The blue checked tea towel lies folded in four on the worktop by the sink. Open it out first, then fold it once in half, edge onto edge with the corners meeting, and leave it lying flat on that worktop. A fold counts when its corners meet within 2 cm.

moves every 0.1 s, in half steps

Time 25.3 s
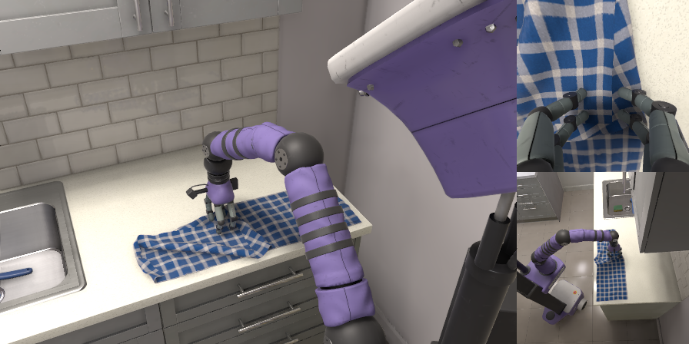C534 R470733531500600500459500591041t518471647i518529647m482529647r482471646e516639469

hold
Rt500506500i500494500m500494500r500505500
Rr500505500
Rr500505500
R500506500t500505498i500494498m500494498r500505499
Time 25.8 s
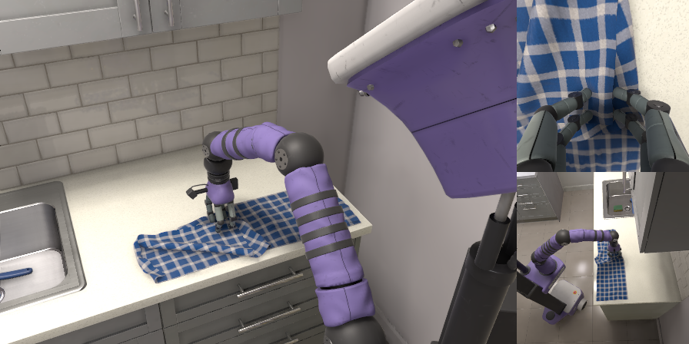C534 R470733530500600500459500591028t518478647i518522647m482523647r482477646e516639469

Rt500509497i500487496m500487496r500511497
R500504500t500511496i500484494m500483494r500514495
Rt500507498i500490497m500489497r500510497
Rt500503500i500497500m500497500r500503500
R502502500t500500501i500502502m500502502r500499502
R502504500t500499501i500503502m500503502r500498502
Ri500503502m500503502r500497502
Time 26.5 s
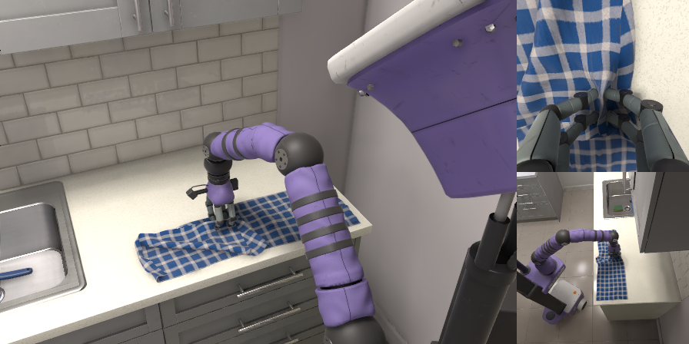C534 R470733531500600500459500591009t518487645i518512645m482511644r482487644e516639469

Rt500499502
Rt500498501i500502501m500503501r500496502
Rm500502501
Rt500499501
Rt500499501
hold
R500498500m500501501
R500492500t500498501i500501501
R500486500t500498501i500502501m500502501
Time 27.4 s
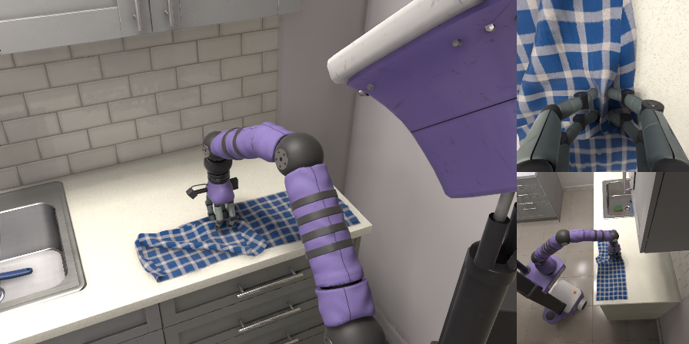C534 R470732531500600500459500591012t518486646i518514646m482515646r482484646e516639469

R500488500t500498501i500503501
R500494500t500498500i500502500m500502500
hold
Rt500505500i500495500m500495500r500504501
Rt500505500i500495500m500495500
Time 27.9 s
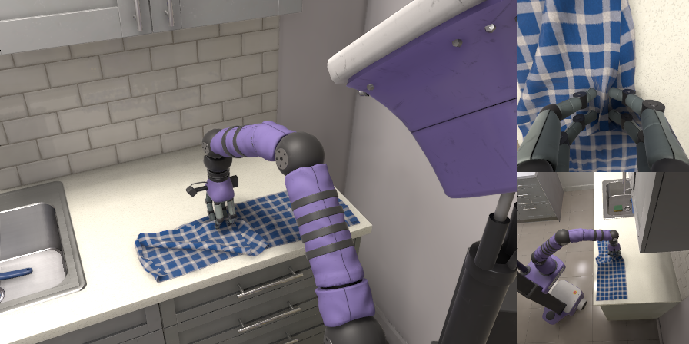C534 R470731531500600500459500591013t518486647i518515647m482514647r482484647e516638468

Rt500505500i500495500m500495500r500504500
Rt500505500i500495500m500494500r500506500
Rt500505500i500495500m500495500r500506500
Rt500505500i500495500m500494500
Rt500506500i500494500m500494500r500506500
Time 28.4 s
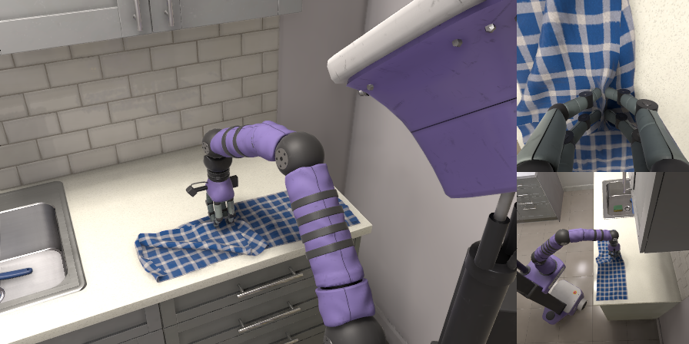C534 R470731531500600500459500591002t518492647i518510648m482508648r482490648e516638468

Rt500506499i500493499m500493499r500507499
Rt500507499i500492499m500492499r500508499
Rt500503498i500496498m500494498r500507498
Rt500509496i500488494m500488494r500512494
Rt500515493i500479490m500479490r500521490
Rt500519491i500474487m500474486r500526486
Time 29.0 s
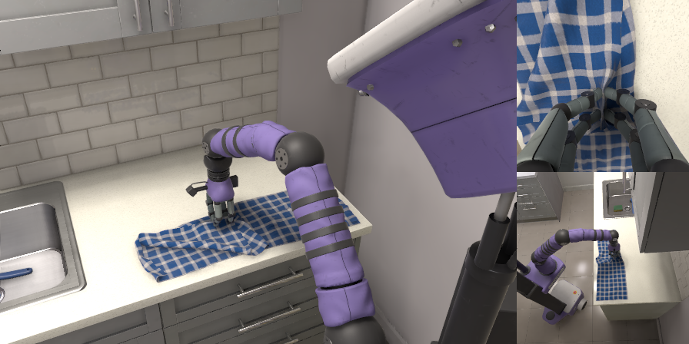C534 R470731531500600500460500591000t518494648i518509648m482507648r482491648e516638468

hold
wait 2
R496482500
R490464502
R486454505
R486454505
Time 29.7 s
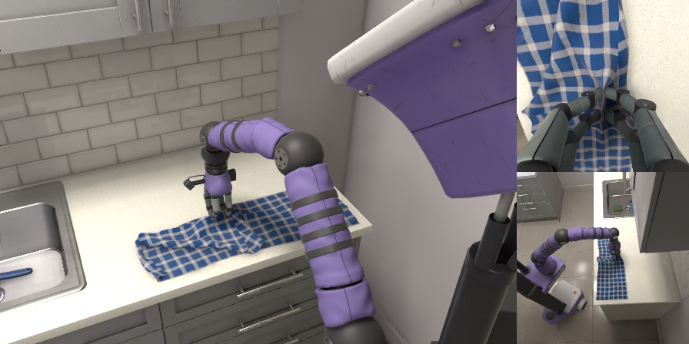C534 R468724531500600500459500591000t518494648i518509648m482507648r482491648e515637467

R492470502
hold
hold
hold
hold
R488480502504498504500
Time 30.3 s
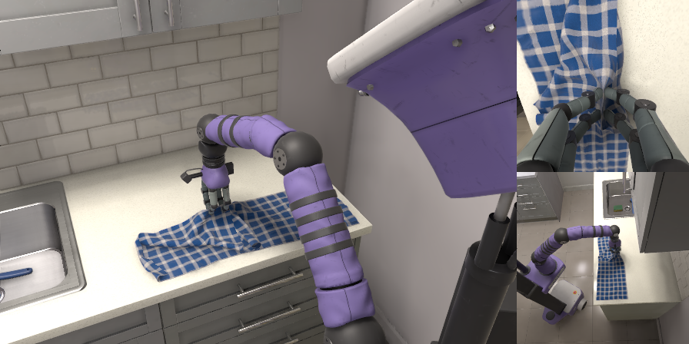C534 R467721531500600500459500591000t518494648i518509648m482507648r482491648e515637467

R476458505510492506500
R470446507512482506500
R466448509512474506500
R462452511512468506500
R460452511514468505500
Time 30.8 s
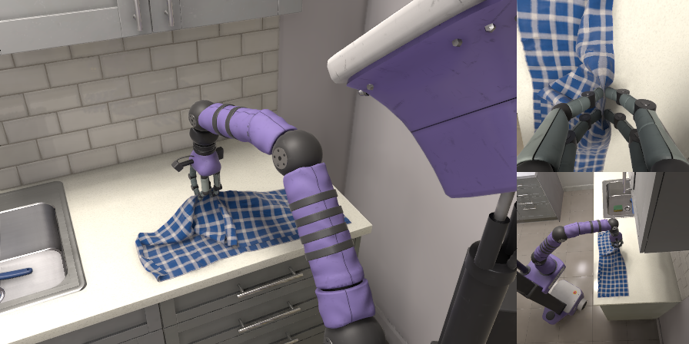C534 R458708534494599510443488582000t518494648i518509648m482507648r482491648e514634464

R458454512514468503500
R456458514514468503500
R455462516514468503500
R453466516516468503500
R451470516516468503500
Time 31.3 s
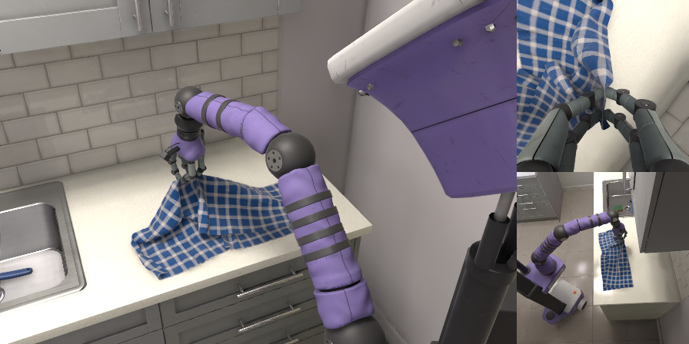C534 R446697538486597520422476558000t518494648i518509648m482507648r482491648e511636464

R449472518516470503500
R447476520516470503500
R445482520516468501500
R445490520518470501500
R443496520518470501500
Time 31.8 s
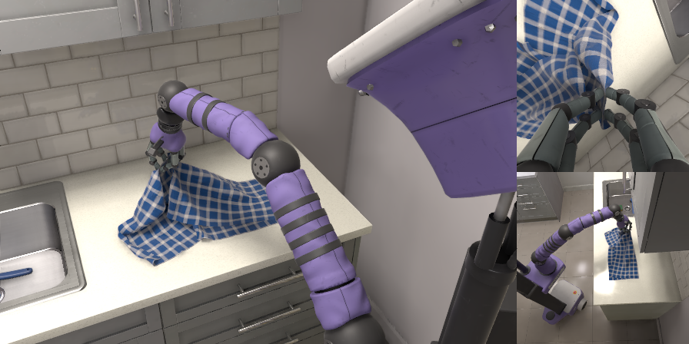C534 R431691544477593529410468528000t518494648i518509648m482507648r482491648e503642466

R441502522518470501500
R443510522518470499500
R445516520520470499500
R447520520522472501500
R449526520522472499500
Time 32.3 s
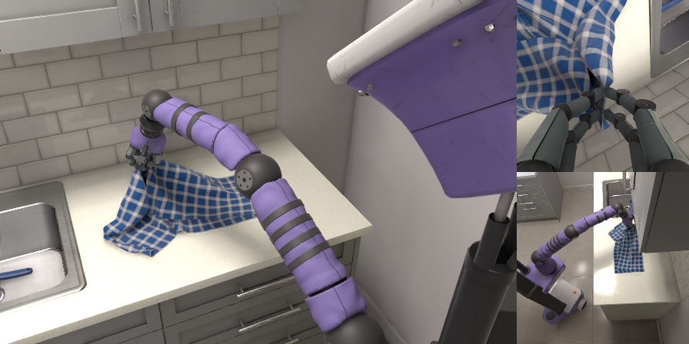C534 R415694550467587538406466496000t518494648i518509648m482507648r482491648e495652469

R449532520520472499500
R451536520522472497500
R453536520522472497500
R457540518522474497500
R459544520522476497500
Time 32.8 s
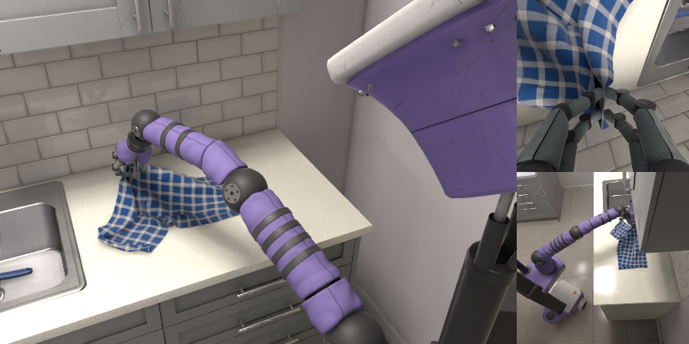C534 R401704555459579545410473465000t518494648i518509648m482507648r482491648e488663472

R459548520522480501500
R459554518518488505500
R467548515512494508500
R474536511508498508500
R488518506
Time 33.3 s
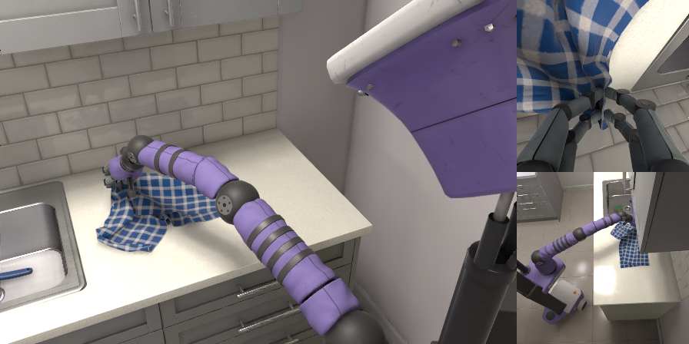C534 R391717560451571551416476452000t518494648i518509648m482507648r482492648e484672473

hold
hold
hold
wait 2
R498512502
R496528502498500498500
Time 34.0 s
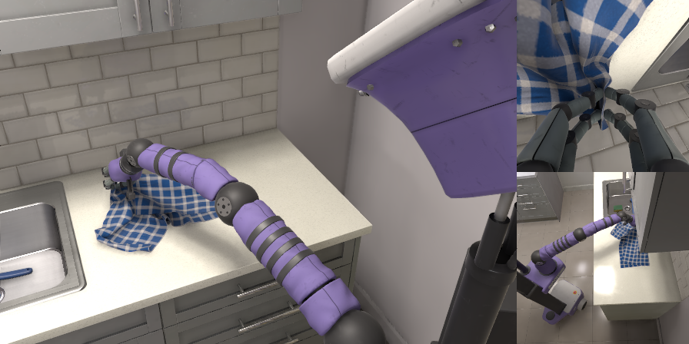C534 R390718560451570551416476452000t518494648i518509648m482507648r482492648e484673473

R496538502
R496540502
R498534504
R496526502500500502500t501517491r500525487
R498512500t501509495i500484492m500484491r500516492
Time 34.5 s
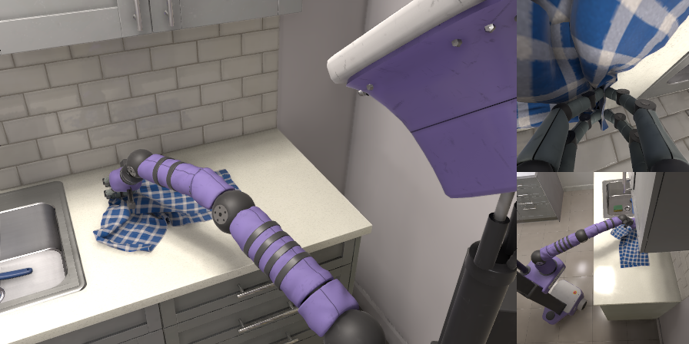C534 R389727561451571551416476452000t518494648i518509648m482507648r482492648e482679474

Rt501494498i500500497m500502497r500499497
R500502500t501484499i500512498m500514498r500487498
Rt501483499i500515499m500516499r500484499
Rt500485500i500514501m500515500
Rt500490500i500507501m500507501r500493501
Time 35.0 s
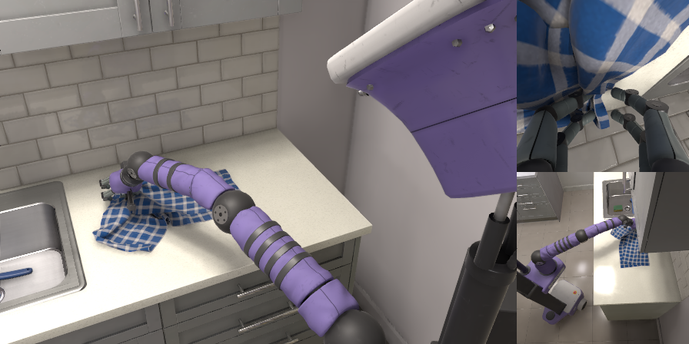C534 R389728561451571551416475452028t519477646i518521646m482521646r482478646e482679474

Rm500502500r500498500
Rt500497500i500498500m500499500r500501500
Rt500506499i500491498m500491498r500509498
Rt500512497i500484495m500484495r500516495
Rt500515496i500481493m500481493r500519493
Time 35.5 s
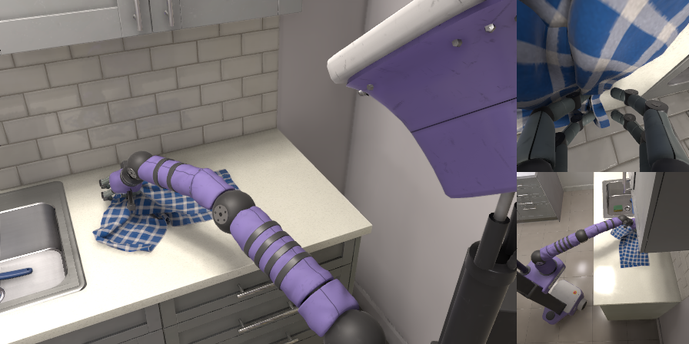C534 R389728561451571551416475452021t518478645i518516645m482516645r482484645e482679474

Rt500510498i500488496m500488496r500512496
Rt500503500i500497500m500497500r500503500
Rt500499502i500503503m500500502r500499502
Ri500504503m500502502r500498502
Rt500498502i500504502m500502502r500497502
